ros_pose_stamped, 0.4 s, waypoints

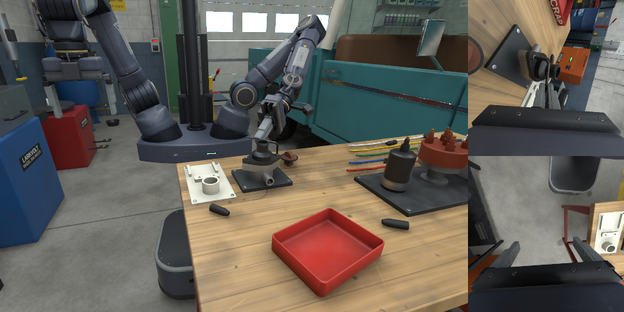R 446 -242 1037, 0 0 -100, -16 99 0, 110. L 439 191 946, 66 -57 -49, 39 -31 87, 4. Base. Camera 1081 47 1187, -91 10 -41, 11 99 0
right_pose: {position: {x: 0.4456, y: -0.2418, z: 1.0369}, orientation: {x: 0.080, y: -0.997, z: 0.002, w: 0.002}}
right_gripper: {position: 0.1096}
left_pose: {position: {x: 0.4389, y: 0.1910, z: 0.9462}, orientation: {x: 0.782, y: 0.369, z: 0.204, w: 0.459}}
left_gripper: {position: 0.0043}
base: {forward: 0.0000, left: 0.0000, turn_left: 0.000}

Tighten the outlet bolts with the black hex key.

right_pose: {position: {x: 0.4455, y: -0.2421, z: 1.0371}, orientation: {x: 0.080, y: -0.997, z: 0.001, w: 0.002}}
left_pose: {position: {x: 0.4267, y: 0.2090, z: 0.9458}, orientation: {x: 0.837, y: 0.222, z: 0.118, w: 0.485}}
left_gripper: {position: 0.0000}
